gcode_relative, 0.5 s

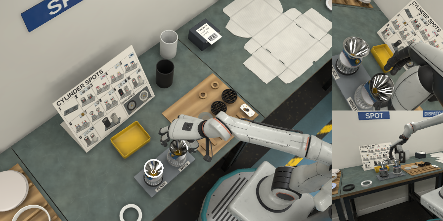R 489 191 153, 1 1 -100, 93 36 1, 85, tips 22 14 176, 34 121 178, 8 120 178, -14 57 94, -30 55 84. Base. Camera 214 678 1566, 26 -36 -89, -76 -65 4

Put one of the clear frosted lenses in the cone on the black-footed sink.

G91 G1 X11.2 Y-70.6 Z-9.7 A-0.4 B0.1 C-6.8 S83.7
M100 (thumb) 0.1 -2.1 0.0
M100 (ring) 0.5 -0.1 1.8
M100 (little) -0.1 -0.1 1.3
